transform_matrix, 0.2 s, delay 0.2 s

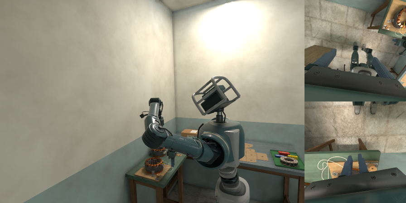R 414 -169 111, 0 0 -100, -21 98 0, 18. L 351 201 467, 0 0 -100, 0 -100 0, 110. Base. Camera -109 1031 791, 50 -86 -11, -87 -49 -5
right matrix: -0.978 -0.209 0.004 0.414 -0.209 0.978 -0.001 -0.169 -0.004 -0.001 -1.000 0.111; gripper: 0.018
left matrix: 1.000 0.001 0.000 0.351 0.001 -1.000 0.000 0.201 0.000 0.000 -1.000 0.467; gripper: 0.110
base: 0.000 0.000 0.000

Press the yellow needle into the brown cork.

right matrix: -0.976 -0.208 0.069 0.423 -0.208 0.978 0.011 -0.174 -0.070 -0.004 -0.998 0.110
left matrix: 1.000 0.001 0.000 0.351 0.001 -1.000 0.000 0.201 0.000 0.000 -1.000 0.466
